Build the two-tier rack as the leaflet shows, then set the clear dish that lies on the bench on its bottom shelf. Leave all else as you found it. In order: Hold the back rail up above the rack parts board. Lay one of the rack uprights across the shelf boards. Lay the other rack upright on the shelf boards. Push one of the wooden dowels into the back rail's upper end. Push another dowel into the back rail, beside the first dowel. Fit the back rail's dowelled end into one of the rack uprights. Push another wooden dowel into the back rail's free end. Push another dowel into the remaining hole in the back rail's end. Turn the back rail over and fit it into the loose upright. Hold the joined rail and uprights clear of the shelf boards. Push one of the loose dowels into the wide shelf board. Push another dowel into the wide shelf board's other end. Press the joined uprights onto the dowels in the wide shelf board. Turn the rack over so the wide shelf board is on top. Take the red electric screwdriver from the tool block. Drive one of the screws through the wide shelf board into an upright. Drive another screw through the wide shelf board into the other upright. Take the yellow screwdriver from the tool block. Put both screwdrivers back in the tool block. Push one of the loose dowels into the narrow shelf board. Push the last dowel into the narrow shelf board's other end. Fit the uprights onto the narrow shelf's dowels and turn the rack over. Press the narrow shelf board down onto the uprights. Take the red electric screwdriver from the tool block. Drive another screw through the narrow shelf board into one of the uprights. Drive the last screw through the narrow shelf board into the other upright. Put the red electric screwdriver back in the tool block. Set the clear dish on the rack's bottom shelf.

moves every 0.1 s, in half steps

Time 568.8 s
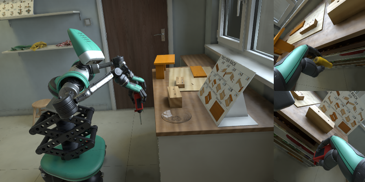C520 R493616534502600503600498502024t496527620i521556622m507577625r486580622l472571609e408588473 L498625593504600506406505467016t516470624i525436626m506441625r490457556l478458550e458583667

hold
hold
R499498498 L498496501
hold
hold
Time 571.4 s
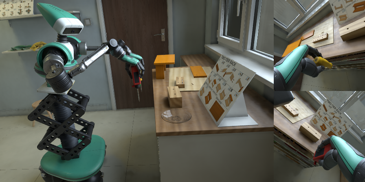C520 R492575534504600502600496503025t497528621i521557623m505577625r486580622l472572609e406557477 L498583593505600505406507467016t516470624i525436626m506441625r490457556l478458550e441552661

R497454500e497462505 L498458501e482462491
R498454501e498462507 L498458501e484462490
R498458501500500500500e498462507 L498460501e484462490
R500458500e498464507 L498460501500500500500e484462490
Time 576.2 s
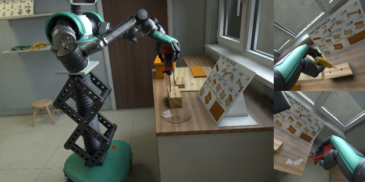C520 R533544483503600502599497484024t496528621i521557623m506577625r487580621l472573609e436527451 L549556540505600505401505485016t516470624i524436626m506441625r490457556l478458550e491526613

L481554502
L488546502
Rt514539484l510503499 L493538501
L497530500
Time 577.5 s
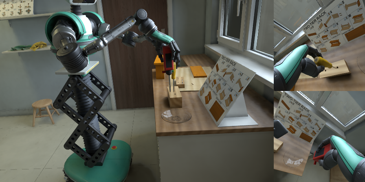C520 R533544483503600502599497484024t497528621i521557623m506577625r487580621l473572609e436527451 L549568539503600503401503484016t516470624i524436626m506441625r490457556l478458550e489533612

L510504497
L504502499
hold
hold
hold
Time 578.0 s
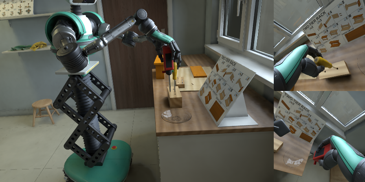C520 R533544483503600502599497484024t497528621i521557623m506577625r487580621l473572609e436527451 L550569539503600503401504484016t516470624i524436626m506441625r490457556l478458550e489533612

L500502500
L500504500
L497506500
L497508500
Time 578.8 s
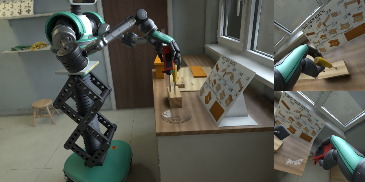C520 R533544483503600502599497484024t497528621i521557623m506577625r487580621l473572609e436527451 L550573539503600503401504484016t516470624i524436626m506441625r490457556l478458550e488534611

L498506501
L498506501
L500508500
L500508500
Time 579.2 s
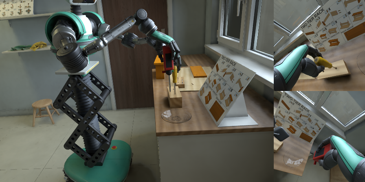C520 R533544483503600502599497484024t497528621i521557623m506577625r487580621l473572609e436527451 L550575539503600503401504484016t516470624i524436626m506441625r490457556l478458550e488535611

hold
L498500501
Lt506457477
hold
L498500501
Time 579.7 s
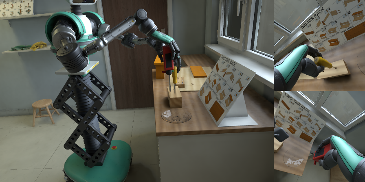C520 R533544483503600502599497484024t497528621i521557623m506577625r487580621l473572609e436527451 L550575539503600503401504484016t515470624i524436626m506441625r490457556l478458550e488535611

L500514500
L500528500e498504501
L498534501
L498534501
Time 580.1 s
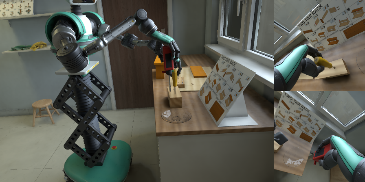C520 R533544483503600502599497484024t497528621i521557623m506577625r487580621l473572609e436527451 L551581539503600503401504484016t515470624i524436626m506441625r490457556l478458550e487536611

L498530501
L497524500
L499512498
L500504500
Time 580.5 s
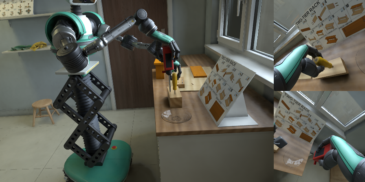C520 R533544483503600502599497484024t497528621i521557623m506577625r487580621l473572609e436527451 L550585539503600503401503484016t515470624i524436626m506441625r490457556l478458550e486538611

hold
hold
hold
L498502501
L498506501
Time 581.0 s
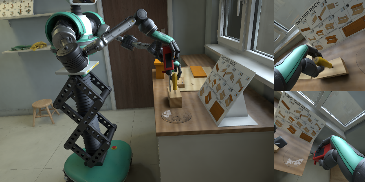C520 R533544483503600502599497484024t497528621i521557623m506577625r487580621l473572609e436527451 L550586539503600503401504484016t515470624i524436626m506441625r490457556l478458550e486538611

L498508501
L500506500
L500504500
L498504501
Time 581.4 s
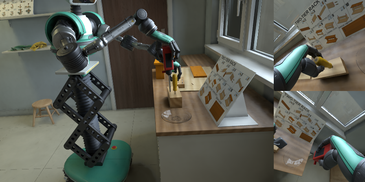C520 R533544483503600502599497484024t497528621i521557623m506577625r487580621l473572609e436527451 L551587539503600503401504484016t515470624i524436626m506441625r490457556l478458550e486539611

hold
L500498500
hold
hold
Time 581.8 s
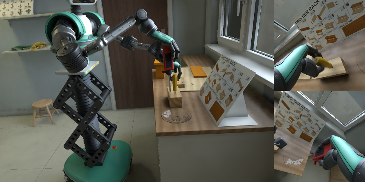C520 R533544483503600502599497484024t497528621i521557623m506577625r487580621l473572609e436527451 L551587539503600503401504484016t515470624i524436626m506441625r490457556l478458550e486539611

hold
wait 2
L498500501t503476491i497518493m500507496
Lt499500500i500501500m500501500
Lt500501500i500499500m500499500
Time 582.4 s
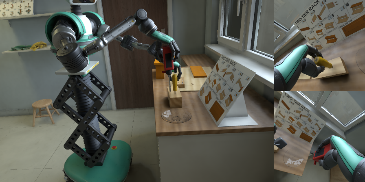C520 R533544483503600502599497484024t497528621i521557623m506577625r487580621l473572609e436527451 L550587539503600503401504484019t515472624i525435626m506441625r490457556l478458550e486539611

Lt500501500i499499500m500498500
Lt500501500i499498500m500497500
Lt500502500i499498500m500497500
Lt500507500i499493499m500490500r500500503l500501503
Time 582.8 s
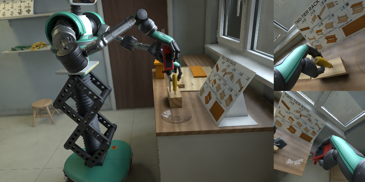C520 R533544483503600502599497484024t497528621i521557623m506577625r487580621l473572609e436527451 L550587539503600503401504484024t515474624i524432626m506437625r490457556l478458551e486539611

Lt500511500i500489499m500486500r500501504
Lt500512500i500488499m500485500r500502507l501502506
Li500493500l501501503
Lr500499503l501502503
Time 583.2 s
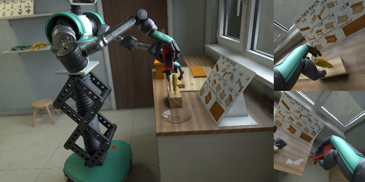C520 R533544483503600502599497484024t497528621i521557623m506577625r487580621l473572609e436527451 L550587539503600503401504484051t515486624i524419625m506421625r490459563l478460556e486539611

Lr500500502l501501503
Lr500500502
Lr500501502
L500488500
L500470500
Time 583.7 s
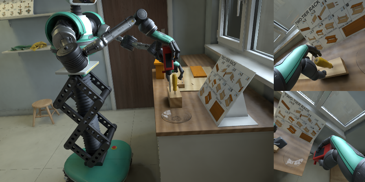C520 R533544483503600502599497484024t497528621i521557623m506577625r487580621l473572609e436527451 L551586539503600503401504484052t515487624i524419625m506420625r490460566l479461559e486539611

L498450501l500500501
L498440501
Rt512539484r501490498l511504498 L500434500
L500434500
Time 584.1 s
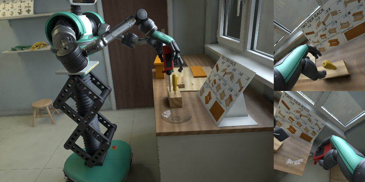C520 R533544483503600502599497484024t497528621i521557623m506577625r487580621l473572609e436527451 L551573539503600503401504484052t515487624i524419625m506420625r490460566l479461560e488535611

L497450500
L498476501
hold
hold
L500498500
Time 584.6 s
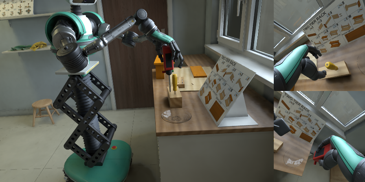C520 R533544483503600502599497484024t497528621i521557623m506577625r487580621l473573609e436527451 L550568539503600503401504484052t515487624i524419625m506420625r490460566l479461560e489533611

L498498504
L495496529
R499498506 L491494559498500501500e505508563
R496500534 L488492584e502510586
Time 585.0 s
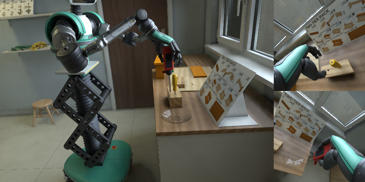C520 R533544483503600502599497483024t497528621i521557623m506577625r487580621l473573609e436527451 L549568547503600502401503484052t515487624i524419625m506420625r490460566l479461560e489534618

R495502563 L487490598e497512595
R493506587 L485490612e489514604
R493508600 L483490619498498501500e480510609
R492510609 L483488622e471504611
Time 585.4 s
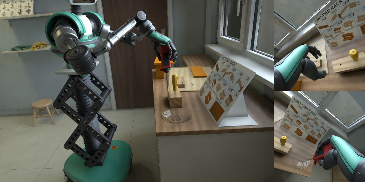C520 R532546502503600502599497483024t497528621i521557623m506577625r487580621l473573609e443531455 L546566570503600501401503483052t515487624i524419625m506420625r490460566l479461560e487536640

R492510612 L481490626500500503500e462498610
R495512612 L481490626500500503500e456492608
R502512611 L481488626e447486604
R509514611501500502500 L482488625500498503500e441478602
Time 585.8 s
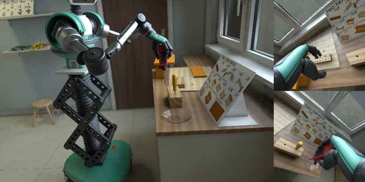C520 R532549526503600502599497483024t497528621i521557623m506577625r487580621l473573609e455536466 L543564596502600501401502483052t515487624i524419625m506420625r490460566l479461560e478535663

R514516610 L482488625
R515518608 L483488622
R520518605 L482488617
R531520596 L484490611
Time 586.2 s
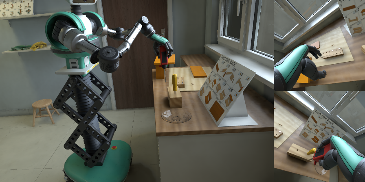C520 R536554549502600502599498483024t497528621i521557623m506577625r487580621l473573609e467538483 L539561622501600500402501483052t515487624i524419625m506420625r490460566l479461560e463528682

R541522583 L485490602
R545528562 L487490592500498503500
R541536544 L487490582
R527546524e505506522 L488492574
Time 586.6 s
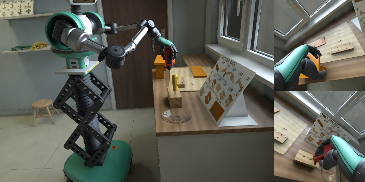C520 R545561561502600502599498483024t497528621i521557623m506577625r487580621l473573609e472539496 L537560641500600500402500482052t515487624i524419625m506420625r490460566l479461560e449518693

R512550508e495512504 L489494563
R502546499e489516496 L493496536
R500536497e489514496 L497496513
R500522497
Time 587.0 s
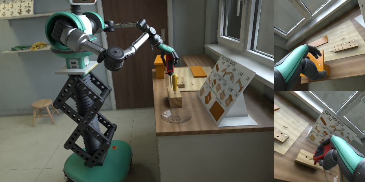C520 R546570562502600502599498483024t497528621i521557623m506577625r487580621l473573609e471541497 L536559648500600500402500482052t515487624i524419625m506420625r490460566l479461560e443512696

hold
hold
R498496501
R500496503l510503499
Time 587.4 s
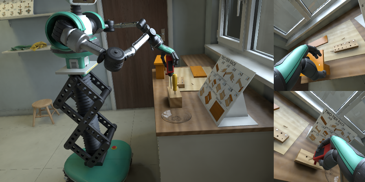C520 R546571562502600502599498483024t497528621i521557623m506577625r487580621l473573609e471542497 L536559648500600500402500482052t515487624i524419625m506420625r490460566l479461560e443512696

R508498507
R514498512
R517498515
R516498513
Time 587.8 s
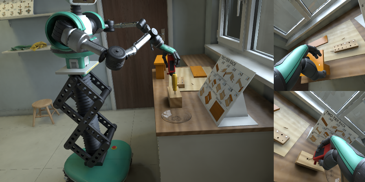C520 R549571564502600502599498483024t497528621i521557623m506577625r487580621l473572609e472541500 L536559648500600500402500482052t515487624i524419625m506420625r490460566l479461560e443512696

R510498510
R505498503
hold
hold
hold
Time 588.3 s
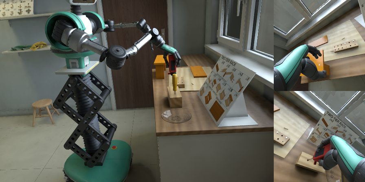C520 R551571565502600502599498483024t497528621i521557623m506577625r487580621l473572609e473540502 L536559648500600500402500482052t515487624i524419625m506420625r490460566l479461560e443512696

R500500500
R498502501
R498504501
R498504501
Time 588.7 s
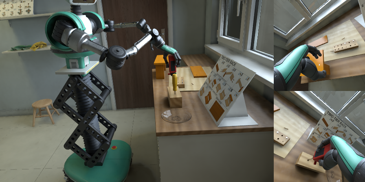C520 R551572565503600502599498483024t497528621i521557623m506577625r487580621l473572609e473541502 L536559648500600500402500482052t515487624i524419625m506420625r490460566l479461560e443512696

R499506498
R499508498
R499508498
R500506500
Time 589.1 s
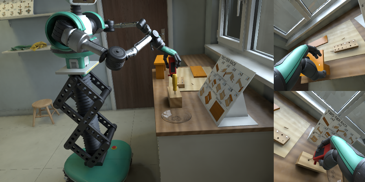C520 R551574565502600502599498483024t497528621i521557623m506577625r487580621l473572609e472542502 L536559648500600500402500482052t515487624i524419625m506420625r490460566l479461560e443512696

R500504500
R498504501
R498504501
hold
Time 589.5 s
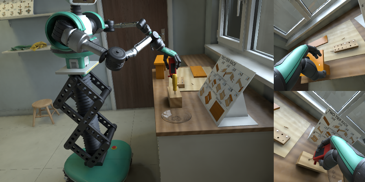C520 R551576565502600502599498483024t497528621i521557623m506577625r487580621l473572609e472542502 L536559648500600500402500482052t515487624i524419625m506420625r490460566l479461560e443512696

hold
R499496498
hold
R499506498
R500524500
R500536500
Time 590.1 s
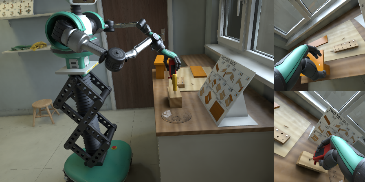C520 R551579565502600502599498483024t497528621i521557623m506577625r487580621l473572609e471543502 L536559648500600500402500482052t515487624i524419625m506420625r490460566l479461560e443512696

R498538501
R497534500
R499530498
R499520498
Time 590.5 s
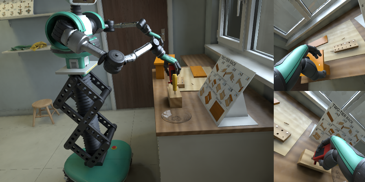C520 R551587565502600502599498483024t497528621i521557623m506577625r487580621l473572609e469546502 L536559648500600500402500482052t515487624i524419625m506420625r490460566l479461560e443512696

hold
R498500501
hold
hold
R500498500
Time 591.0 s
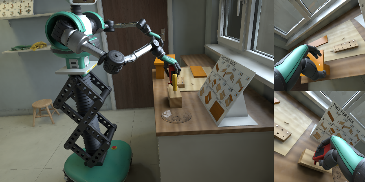C520 R550588565503600502599498483024t497528621i521557623m506577625r487580621l473572609e469547503 L536559648500600500402500482052t515487624i524419625m506420625r490460566l479461560e443512696

R500502500
R500504500
R499506498
R499506498
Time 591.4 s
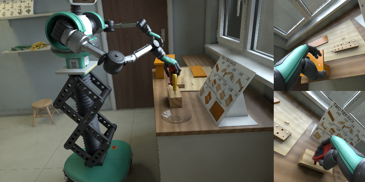C520 R551588565503600502599498483024t497528621i521557623m506577625r487580621l473572609e469547503 L536559648500600500402500482052t515487624i524419625m506420625r490460566l479461560e443512696

R500496500
R500496500
hold
hold
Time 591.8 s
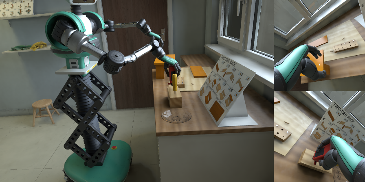C520 R551588565502600502599498483024t497528621i521557623m506577625r487580621l473572609e469547503 L536559648500600500402500482052t515487624i524419625m506420625r490460566l479461560e443512696

hold
hold
R499500498
R499506498t509531490m499481494r501493499l504502499
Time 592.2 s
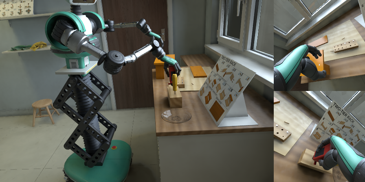C520 R551588565503600502599498483024t497528621i521557623m506577625r487580621l473572609e469547503 L536559648500600500402500482052t515487624i524419625m506420625r490460566l479461560e443512696

Rt503511498i500499500m500493498r500498500l502501500
Rt500499500i500501500m500501500r500501500l501501500
Ri500502500m500501500r500501500l501501500
Rt501499500i500503500m500501500r500502500l501502500
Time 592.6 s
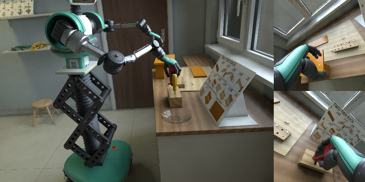C520 R551588565503600502599498484028t496525621i522557622m506579625r487582621l470572609e469547503 L536559648500600500402500482052t515487624i524419625m506420625r490460566l479461560e443512696

Rt501498500i500504501m500502500r500502500l503504500
Rt504493501i500510502m500505500r500505500l504508501
Rt510487502i500523502m499512500r501512500l503515500
Rt513484502i500533501m498515500r501517500l502522496
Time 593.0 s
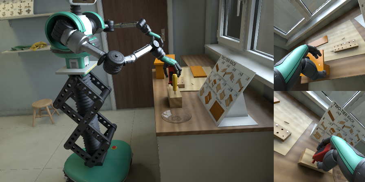C520 R551589565503600502599498483051t503516623i522574625m506589625r488592622l473585610e469547503 L536559648500600500402500482052t515487624i524419625m506420625r490460566l479461560e443512696

Rt512484502i499527500m498515500r500517500l501520494
Rt508490501i499511500m499508500r500507500l500510496
Ri499501501m500502500r500499500l500501500
R498496501t502499500i500498501m500497500r500495500
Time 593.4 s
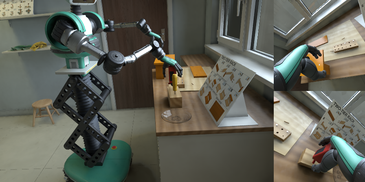C520 R550589565503600502599498483077t513503624i521592625m504599625r488602622l473598606e469547503 L536559648500600500402500482052t515487624i524419625m506420625r490460566l479461560e443512696

R498482501t502500500m500496500r500495500l500497502
R500462500m500496500r500495500l500496502
R502446499m500496500r500496500l500496502
R500436500m500496500r500496500
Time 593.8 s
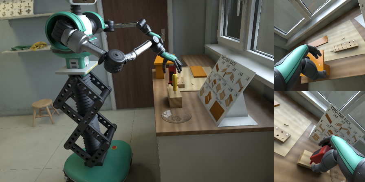C520 R551581565503600502599498483074t515503624i521591625m504594625r488596622l473593608e470545502 L536559648500600500402500482052t515487624i524419625m506420625r490460566l479461560e443512696

R498424501m500496500r500496500
R498414501m500498500r500496500
R496408501e520462499
R491406502e520460499
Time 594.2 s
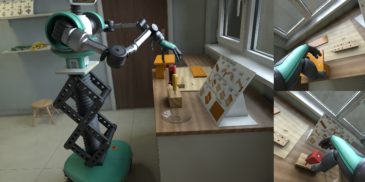C520 R550562565503600502599498483073t515503624i521591625m504591625r488591621l473593608e473539502 L536559648500600500402500482052t515487624i524419625m506420625r490460566l479461560e443512696

R481410502e518466501
R473418504e516462495
R470424504e519448485
R473430504e518438481
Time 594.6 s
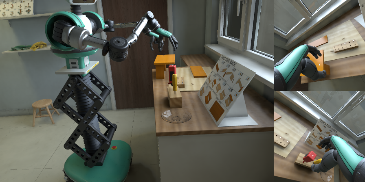C520 R544545566503600502599497483073t515503624i521591625m504591625r488591622l473593608e477530501 L536559648500600500402500482052t515487624i524419625m506420625r490460566l479461560e443512696

R474440503e516442485
R478446502501500502500e511450488
R487468503e506470495
hold
